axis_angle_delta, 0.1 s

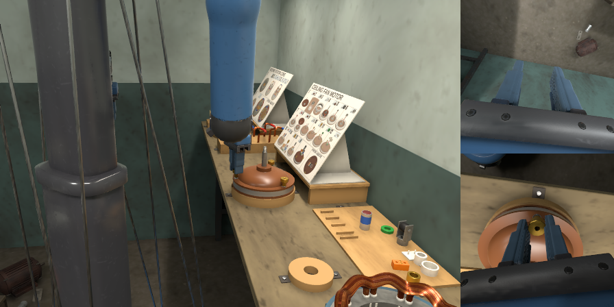R 449 -34 89, 0 0 -100, 53 85 0, 24. L 348 458 217, 19 18 -97, -67 74 1, 40. Base. Camera -520 -591 515, 81 49 -32, 52 -85 2

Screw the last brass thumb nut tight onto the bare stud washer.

right position: -0.1 0.0 -0.2; rotation: 0.01 0.01 -1.00 29.0; gripper: 1.4
left position: 0.0 0.0 0.0
base: 0.0 0.0 0.0
